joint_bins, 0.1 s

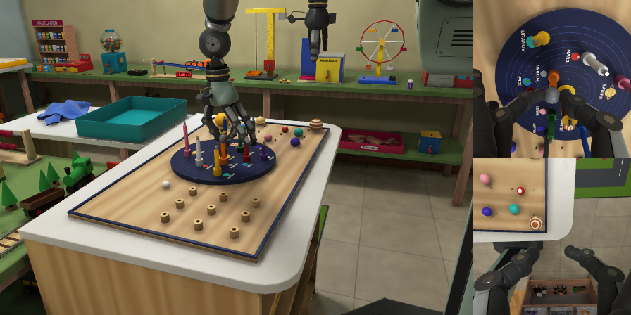R joints 142 67 -135 126 -82 17 -133, 409 -363 251, 0 0 -100, 10 -100 0, 31, tips 0 -25 145, 23 102 129, 0 23 146, -23 102 129. L joints 100 12 -118 84 -67 14 -28, 555 65 104, -4 1 -100, 99 -15 -5, 13, tips 0 17 144, 23 -89 140, 0 -15 146, -23 -78 145. Torso joints 760. Base. Camera 162 891 435, 36 -84 -40, -92 -38 -3

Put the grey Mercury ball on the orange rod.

128 128 128 128 128 128 128 62 128 128 128 128 128 128 128 128 128 128 128 128 127 128 128 128 129 127 128 0 128 128 127 128 128 128 128 128 128 128 128 128 128 128 128 128
